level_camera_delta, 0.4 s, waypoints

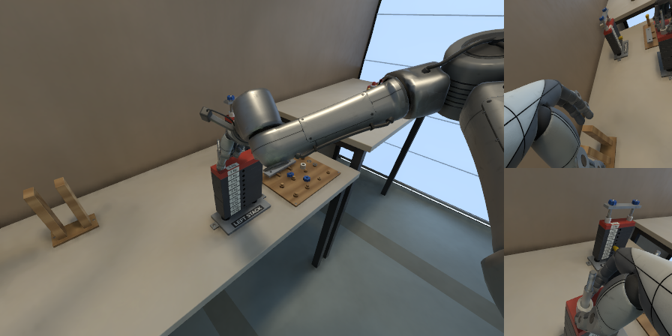R -83 336 490, -41 91 1, 7 2 100, 9, tips 16 33 134, 16 70 135, 7 47 76, -11 44 68. L -500 201 305, 1 100 -1, -24 -1 -97, 62, tips 12 -12 134, 26 -90 135, 7 -90 135, -11 -43 71. Base. Head -11 36. Camera 572, 0 59 81, 100 0 0

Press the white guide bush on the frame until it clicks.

R500491500500500500496t500503499i500497499m500500501r500500501 L500500500500500500499t499500500i500500500m500499500r500500500 B500500500
